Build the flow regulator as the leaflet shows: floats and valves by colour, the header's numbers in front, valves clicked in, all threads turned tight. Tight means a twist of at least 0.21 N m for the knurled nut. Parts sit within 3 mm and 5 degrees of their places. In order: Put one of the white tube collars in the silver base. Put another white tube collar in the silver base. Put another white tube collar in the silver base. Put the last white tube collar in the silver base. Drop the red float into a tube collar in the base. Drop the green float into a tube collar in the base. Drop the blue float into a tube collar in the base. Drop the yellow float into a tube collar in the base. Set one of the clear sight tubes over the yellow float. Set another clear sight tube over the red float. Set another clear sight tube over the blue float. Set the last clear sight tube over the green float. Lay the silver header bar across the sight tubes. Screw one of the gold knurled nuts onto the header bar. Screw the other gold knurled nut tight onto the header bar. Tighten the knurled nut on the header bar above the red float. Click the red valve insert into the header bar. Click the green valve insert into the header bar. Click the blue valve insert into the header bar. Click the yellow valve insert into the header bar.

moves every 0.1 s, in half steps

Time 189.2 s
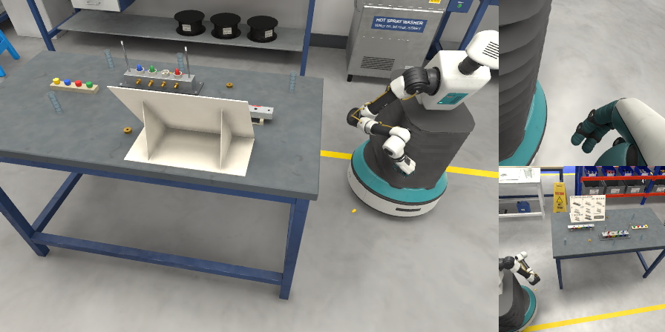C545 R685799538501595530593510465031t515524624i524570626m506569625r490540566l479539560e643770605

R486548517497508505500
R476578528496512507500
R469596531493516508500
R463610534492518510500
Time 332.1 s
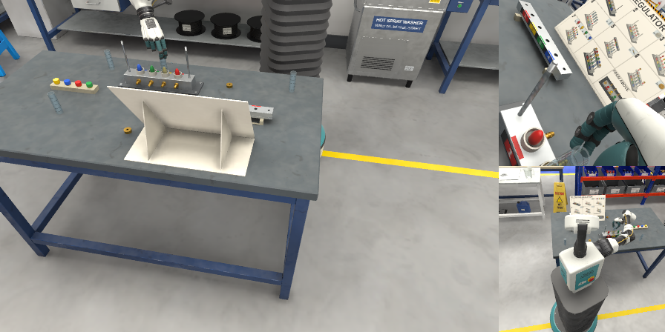C545 R409667572504600497542495410018t515531624i524564625m506564625r490543556l478542551e444610657

Rt500509497i499495498m499495498
Rt500503499i500498499m500498499
Rt500499500i500501500m500501500
Rt500497500i500503500m501504500
Rt500497500i500504500
R504496505
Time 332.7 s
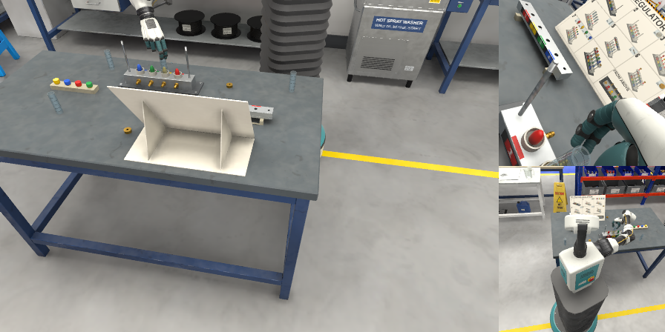C545 R409668572504600497542495410025t515527624i524567625m507567625r490543556l478542551e444610657

R504492505i500501500r500499502l501499502
R504476505t500499500r500497504l500499503
R505462503r500498506l501498506
R509460500499498502500r500499503l500500504
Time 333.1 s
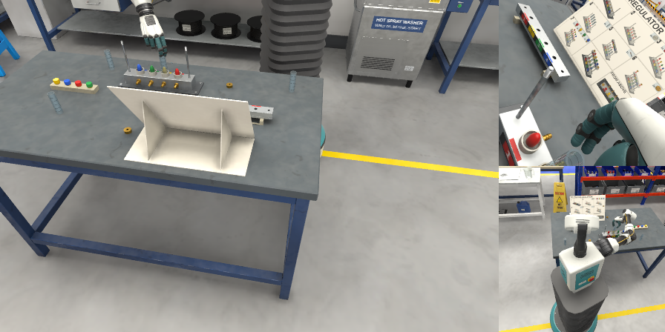C545 R410664572504600497543495410026t515526624i524568625m507568625r490540561l478540555e443609658

R519468494500494500500t500499500i500501500r500500502l500500502
R540472476500488500500r500500502l500500502
R565470460500482500500
R588468448500476500500r500500502
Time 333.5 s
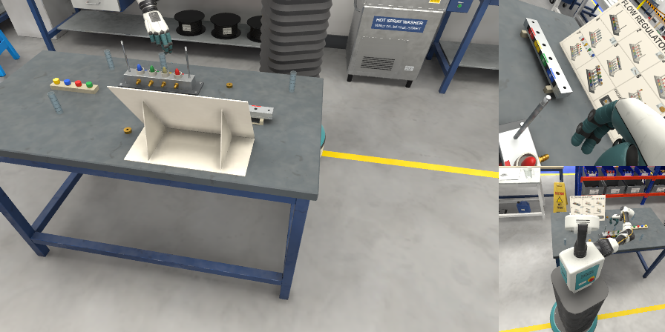C545 R418658566504600497551495414028t514525624i524569625m507568625r490540563l478540558e445609655

R599468447502474501500r500500502l501500501
R609474450501472503500r500500502l501500501
R614478455501472503500r500500502
R615486465499474502500l500499501
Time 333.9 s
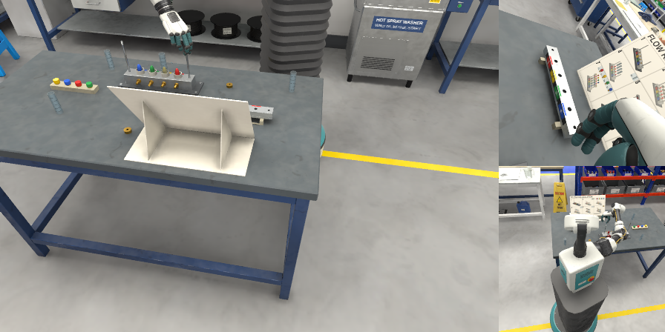C545 R439654556503600499566497425028t514526624i524569625m507568625r490540565l479540559e453615645

R617490473500474500500
R619498483500476500500
R619502490500476500500
R621510500502478501500
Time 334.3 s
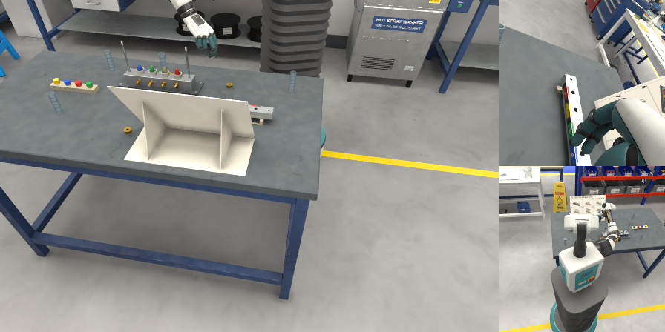C545 R462655552503600499578497437028t514526624i524569625m507568625r490540566l478539559e461622641

R621514507502480501500
R619520512499482502500
R617522516499484502500
R617524519500486500500
